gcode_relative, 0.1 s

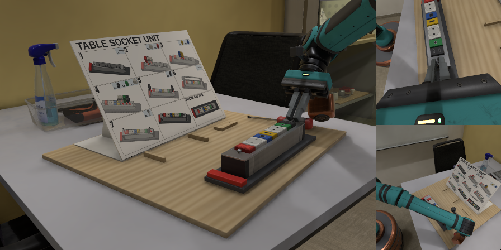R 769 -120 81, -36 61 -70, 86 51 0, 8. Camera 61 414 335, 90 -32 -30, -35 -94 -3

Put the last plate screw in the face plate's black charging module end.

G91 G1 X0.2 Y0.0 Z8.9 A0.0 B-0.4 C0.5 S0.0
